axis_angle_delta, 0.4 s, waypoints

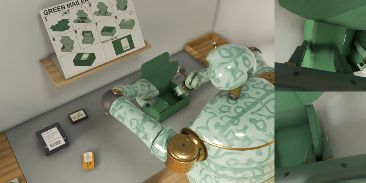R 541 -220 788, 54 -1 -84, -1 -100 1, 9. L 539 -23 843, 24 -40 -89, -11 -92 38, 55. Base. Camera -270 685 1982, 56 -43 -70, -62 -78 -2

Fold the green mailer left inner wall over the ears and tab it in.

right position: 0.0 0.0 -0.1; rotation: 0.40 0.21 0.89 0.1; gripper: 4.1
left position: 0.2 -1.1 -1.4; rotation: 0.88 -0.39 0.28 15.7; gripper: 4.9
base: 0.0 0.0 0.0
